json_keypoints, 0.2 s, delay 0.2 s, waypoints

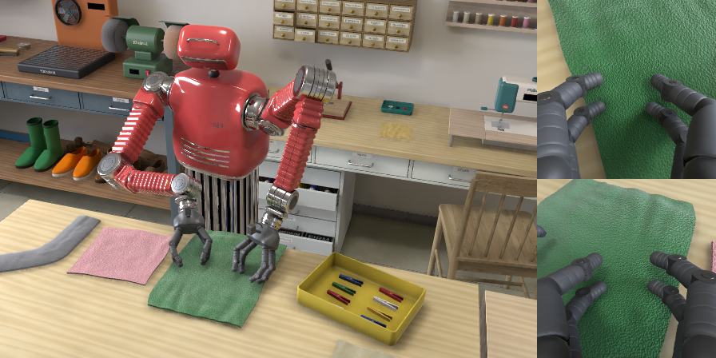R 521 239 30, 64 52 -56, 63 -78 0, 50, tips 18 -33 147, 18 33 147, -18 33 147, -18 -33 146. L 489 411 28, 60 -12 -79, -21 -98 -1, 51, tips 18 33 147, 18 -33 147, -18 -34 147, -18 32 146. Camera 1613 1100 1074, -76 -43 -49, -50 87 2
{"right": {"points": [444.1, 177.0, 97.5, 499.4, 266.8, 30.2, 543.5, 212.0, 30.1], "thumb": [18.4, -33.0, 146.7], "index": [18.4, 33.3, 146.9], "middle": [-18.4, 33.0, 146.5], "ring": [-18.4, -32.5, 146.3]}, "left": {"points": [416.3, 425.6, 122.8, 481.5, 376.5, 28.1, 496.0, 445.5, 28.5], "thumb": [18.5, 33.2, 146.5], "index": [18.4, -33.4, 146.8], "middle": [-18.4, -33.6, 146.7], "ring": [-18.4, 31.6, 146.5]}}

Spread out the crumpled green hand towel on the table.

{"right": {"points": [426.9, 167.3, 95.9, 482.2, 256.7, 28.2, 525.9, 202.2, 28.1], "thumb": [18.4, -33.3, 146.7], "index": [18.4, 33.7, 146.6], "middle": [-18.4, 32.7, 146.5], "ring": [-18.4, -33.7, 147.3]}, "left": {"points": [398.0, 419.0, 120.6, 462.8, 368.5, 26.4, 478.0, 437.1, 26.3], "thumb": [18.5, 32.9, 146.5], "index": [18.4, -34.1, 146.8], "middle": [-18.4, -32.3, 146.7], "ring": [-18.4, 33.3, 146.6]}}
